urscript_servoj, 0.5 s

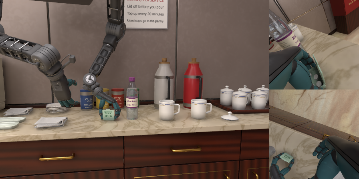R joints -5 13 -43 89 43 -87 67, 160 31 177, -82 50 -26, 26 -7 -96, 66, tips 14 6 125, 21 87 126, 4 88 125, -12 88 122. L joints -41 14 -40 75 -68 -64 154, 20 214 20, 15 -2 -99, -44 -89 -5, 55, tips 15 -12 125, 21 -82 125, 4 -82 125, -13 -81 122. Torso joints 743. Base. Camera 1098 -53 317, -93 35 -14, 36 93 0
servoj([-0.0811, 0.2187, -0.7502, 1.5610, 0.7515, -1.5232, 1.1611]) # right
rq_move(79) # right
set_thumb([0.014, 0.006, 0.125]) # right
set_index([0.021, 0.087, 0.126]) # right
set_middle([0.004, 0.088, 0.125]) # right
set_ring([-0.012, 0.088, 0.122]) # right
servoj([-0.7159, 0.2428, -0.6916, 1.3099, -1.1908, -1.1230, 2.6903]) # left
rq_move(108) # left
set_thumb([0.015, -0.012, 0.125]) # left
set_index([0.021, -0.082, 0.125]) # left
set_middle([0.004, -0.082, 0.125]) # left
set_ring([-0.013, -0.081, 0.122]) # left
set_torso([0.743])
set_base([0.000, 0.000, 0.0000])

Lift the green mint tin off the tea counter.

servoj([-0.0795, 0.2059, -0.7630, 1.5145, 0.7765, -1.4991, 1.1552]) # right
rq_move(77) # right
set_thumb([0.015, 0.006, 0.125]) # right
set_index([0.021, 0.088, 0.126]) # right
servoj([-0.7388, 0.2578, -0.6970, 1.3543, -1.1951, -1.1333, 2.6679]) # left
rq_move(149) # left
set_thumb([0.016, -0.034, 0.121]) # left
set_index([0.020, -0.067, 0.123]) # left
set_middle([0.004, -0.074, 0.124]) # left
set_ring([-0.013, -0.078, 0.121]) # left
set_base([0.000, 0.000, -0.0001])
